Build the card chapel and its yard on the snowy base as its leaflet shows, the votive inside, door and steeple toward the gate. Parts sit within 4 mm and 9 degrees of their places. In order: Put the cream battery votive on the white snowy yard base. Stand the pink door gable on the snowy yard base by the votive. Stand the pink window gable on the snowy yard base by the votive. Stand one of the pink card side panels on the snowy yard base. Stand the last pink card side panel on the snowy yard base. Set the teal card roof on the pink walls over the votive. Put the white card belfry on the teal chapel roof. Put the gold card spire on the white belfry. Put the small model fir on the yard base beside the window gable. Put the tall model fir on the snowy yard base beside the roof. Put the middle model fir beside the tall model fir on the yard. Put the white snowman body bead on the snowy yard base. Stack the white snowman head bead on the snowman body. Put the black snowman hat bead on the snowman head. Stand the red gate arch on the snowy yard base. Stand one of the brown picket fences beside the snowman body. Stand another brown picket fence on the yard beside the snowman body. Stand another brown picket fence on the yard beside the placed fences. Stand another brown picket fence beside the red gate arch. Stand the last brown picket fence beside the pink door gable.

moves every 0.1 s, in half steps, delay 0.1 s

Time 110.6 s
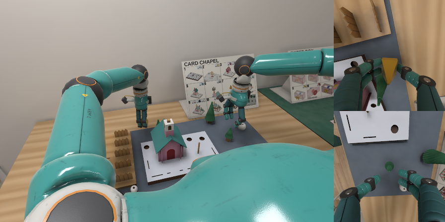C535 R565620402501600500476500597038t500472645i512527647m488527647e629548368 L469627416499600501504499600028t500523645i512477647m488478647e446554347

L533414457500488500500
L540424446500486500500
L544432439498486500500e483438475
L549438436498486500500
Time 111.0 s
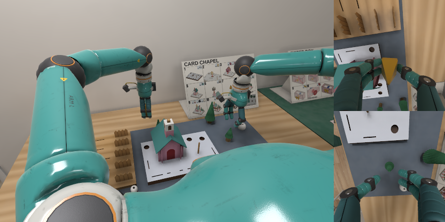C535 R565620402501600500476500597038t500472645i512527647m488527647e629548368 L476609407499600501494499600028t500523645i512478647m488478647e440540342

L551440434498486500500
L552446432498486500500
L549446436498488500500
L543454441498490500500
